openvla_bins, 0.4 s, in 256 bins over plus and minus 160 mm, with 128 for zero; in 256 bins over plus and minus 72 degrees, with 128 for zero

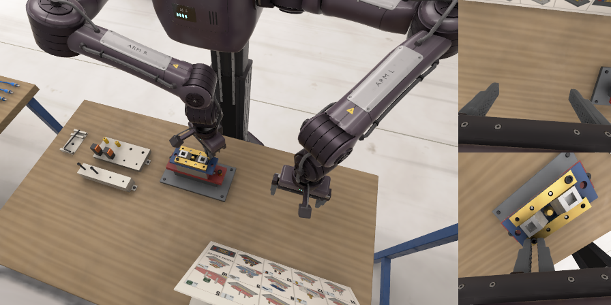R -59 -1 815, 2 49 87, -64 -66 39, 9. L 179 119 714, 3 49 87, -95 -25 17, 110. Base. Camera 857, -3 -49 -87

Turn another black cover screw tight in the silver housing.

129 129 127 129 144 157 55 128 128 128 128 128 128 255 128 128 128
